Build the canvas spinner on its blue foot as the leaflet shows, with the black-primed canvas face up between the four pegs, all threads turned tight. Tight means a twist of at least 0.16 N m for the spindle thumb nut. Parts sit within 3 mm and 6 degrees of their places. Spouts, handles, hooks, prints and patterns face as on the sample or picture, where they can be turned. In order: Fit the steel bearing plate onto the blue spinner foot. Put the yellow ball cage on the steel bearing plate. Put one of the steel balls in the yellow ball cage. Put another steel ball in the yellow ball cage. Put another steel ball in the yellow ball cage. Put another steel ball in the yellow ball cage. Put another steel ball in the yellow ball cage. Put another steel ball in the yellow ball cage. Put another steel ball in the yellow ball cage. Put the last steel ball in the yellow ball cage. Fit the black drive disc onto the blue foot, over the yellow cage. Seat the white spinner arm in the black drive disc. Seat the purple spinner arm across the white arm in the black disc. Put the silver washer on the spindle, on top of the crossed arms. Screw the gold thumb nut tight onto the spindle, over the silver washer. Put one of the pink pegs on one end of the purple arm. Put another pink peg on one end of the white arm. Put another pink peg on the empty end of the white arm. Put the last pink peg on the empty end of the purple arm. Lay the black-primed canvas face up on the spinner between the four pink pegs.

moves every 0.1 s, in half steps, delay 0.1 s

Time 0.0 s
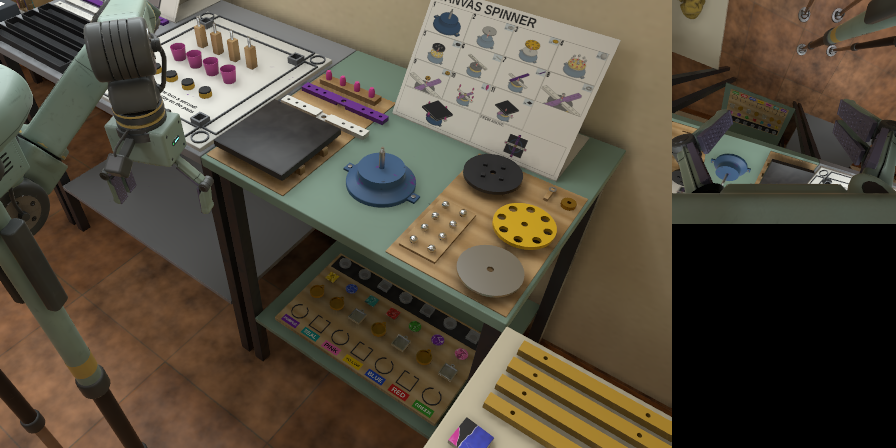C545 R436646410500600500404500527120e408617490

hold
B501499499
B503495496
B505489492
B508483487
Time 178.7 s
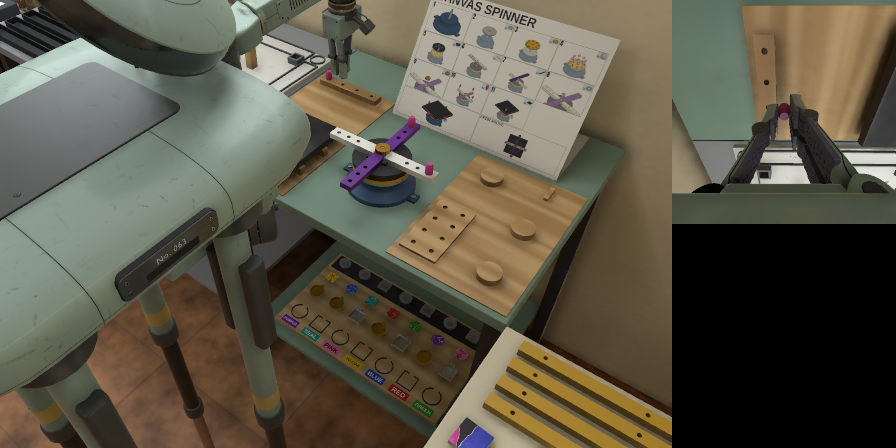C545 R502685569500600501439501421014e438642507

R496466396
R496468396
R496472396
R498476395
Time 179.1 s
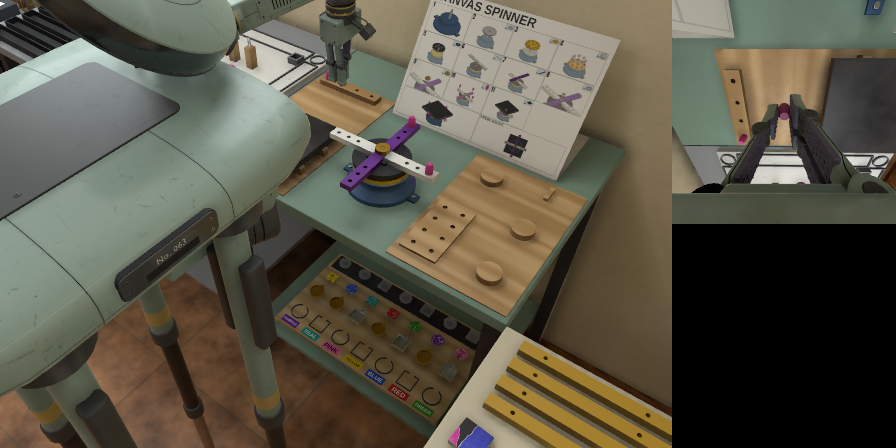C545 R501677547500600501439501421014e426637501

R498480395
R499484392
R498488395
R499496404
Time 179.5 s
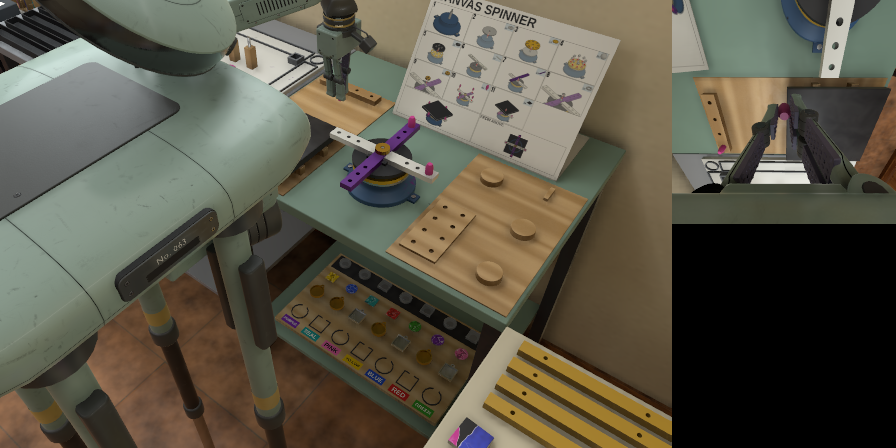C545 R500672524500600501439501421014e417633495

R498506421
R500518451
R501524478
R501518494
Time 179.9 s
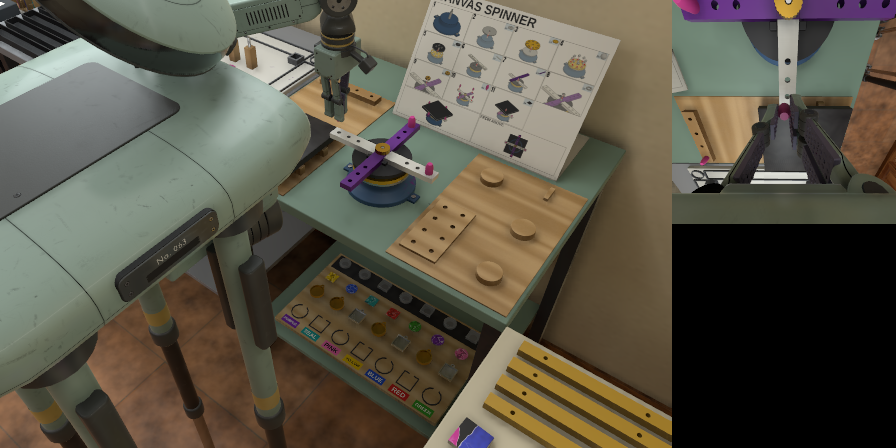C545 R499673508500600501439501421014e412632492

hold
R500500500
hold
hold
hold
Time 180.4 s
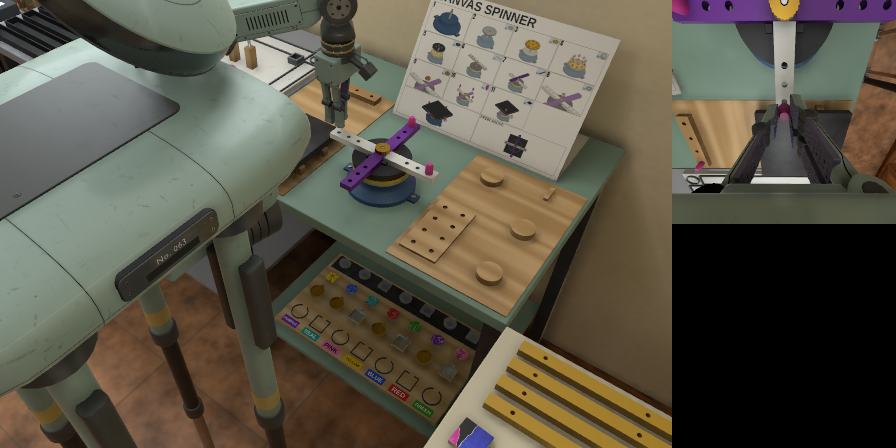C545 R499676507500600500439500421014e412633492

hold
R500512500
R500522500
R500522500
R499516498
R500516500
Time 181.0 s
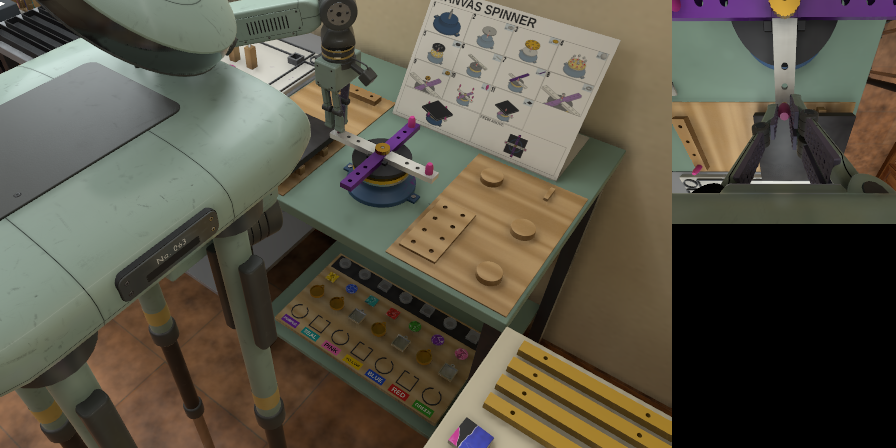C545 R500679507500600500439500421014e412634493

R500518500
R500520500
R500522500
hold
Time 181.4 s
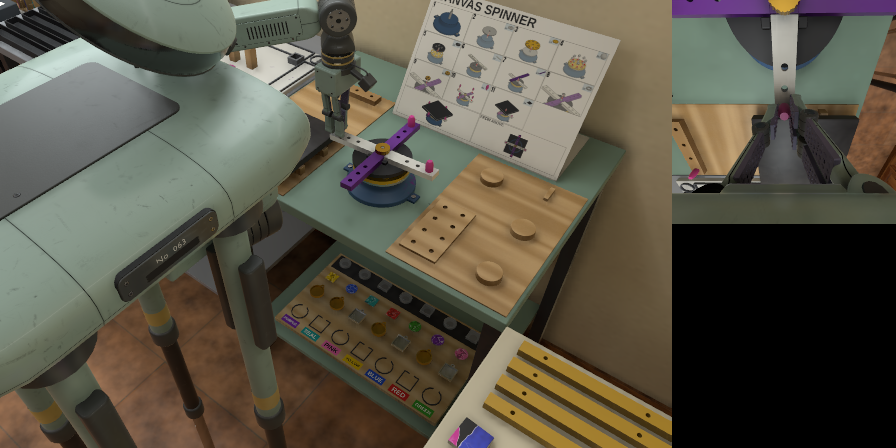C545 R499682507500600500439500421014e411636493

hold
hold
R498508501
R498504501
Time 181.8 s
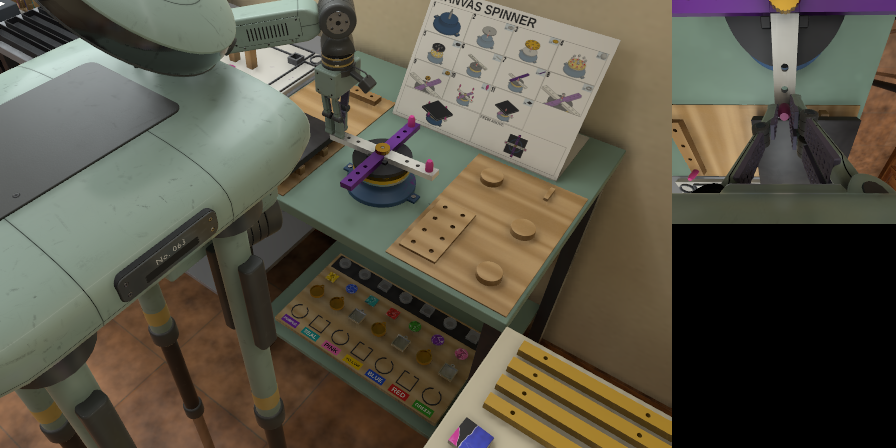C545 R500682507501600500439501421014e411636493

R500498500
R500496500
R500496500
hold
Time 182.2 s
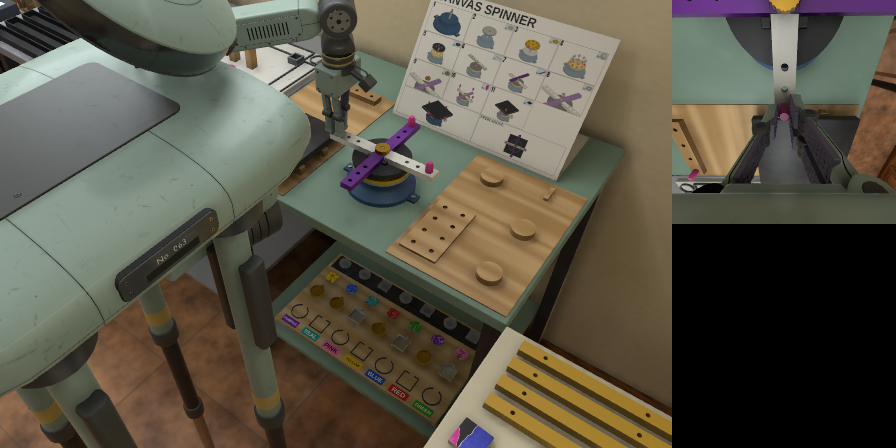C545 R500682507500600500439500421014e411636493

hold
hold
hold
R500500500500500500510
R500500500500500500508
